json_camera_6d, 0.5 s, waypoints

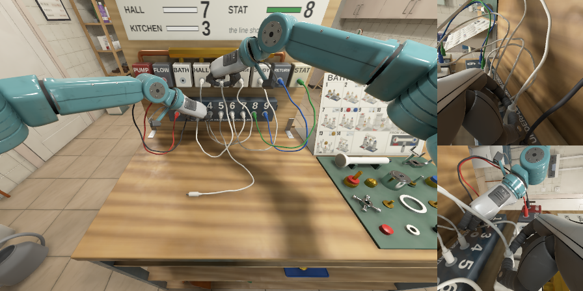R 8 -204 493, -7 11 99, -100 -5 -6, 3, tips 17 34 107, 18 58 108, 6 46 62. L -80 -106 579, -3 12 99, -100 -7 -2, 2, tips 18 -34 107, 18 -57 109, 6 -46 62. Base. Head 0 41. Camera 413, 0 -75 -66
{"right": {"position": [0.008, -0.204, 0.493], "rotation": [-0.044, 0.993, -0.112, -0.997, -0.051, -0.064], "gripper": 0.003, "thumb": [0.017, 0.034, 0.107], "index": [0.018, 0.058, 0.108], "middle": [0.006, 0.046, 0.062]}, "left": {"position": [-0.080, -0.106, 0.579], "rotation": [-0.069, 0.990, -0.119, -0.997, -0.073, -0.024], "gripper": 0.002, "thumb": [0.018, -0.034, 0.107], "index": [0.018, -0.057, 0.109], "middle": [0.006, -0.046, 0.062]}, "base": [0.000, 0.000, 0.000], "head": [0.001, 0.722]}

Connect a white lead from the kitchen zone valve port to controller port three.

{"right": {"position": [0.007, -0.205, 0.492], "rotation": [-0.043, 0.993, -0.109, -0.997, -0.050, -0.059], "gripper": 0.000, "thumb": [0.019, 0.044, 0.101], "index": [0.020, 0.048, 0.102], "middle": [0.006, 0.046, 0.062]}, "left": {"position": [-0.081, -0.107, 0.578], "rotation": [-0.066, 0.989, -0.134, -0.997, -0.070, -0.031], "gripper": 0.000, "thumb": [0.019, -0.046, 0.101], "index": [0.020, -0.046, 0.103], "middle": [0.006, -0.045, 0.063]}, "base": [0.000, 0.000, 0.000], "head": [0.002, 0.721]}
